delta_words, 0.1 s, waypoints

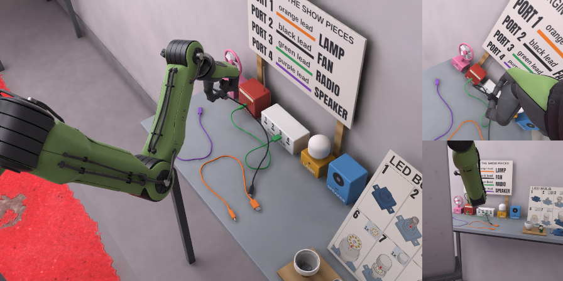R -46 919 986, 2 100 -6, 75 3 66, 6, tips 18 32 107, 18 60 108, 6 45 63, -10 43 56. Base. Camera 1127, -6 74 67, 100 8 0

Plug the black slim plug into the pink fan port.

R left 34 down 24 away 23 tipaway 1 ccw 6 tipleft 1 close 6t500502498i501495497m500500500r500500500 B500500500
